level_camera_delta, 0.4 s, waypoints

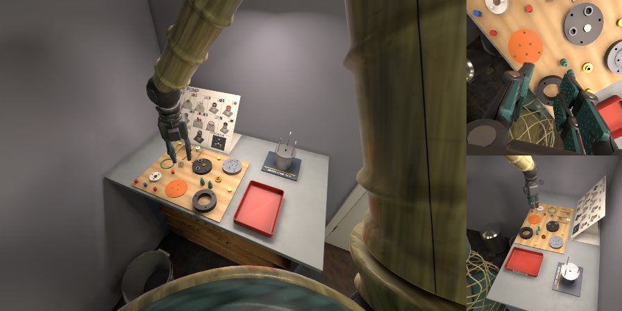R -188 430 471, 0 100 0, 97 0 26, 38. Base. Head -13 43. Camera 1521, 0 68 73, 100 0 0

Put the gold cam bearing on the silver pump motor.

R607614539501490500501 B500500500
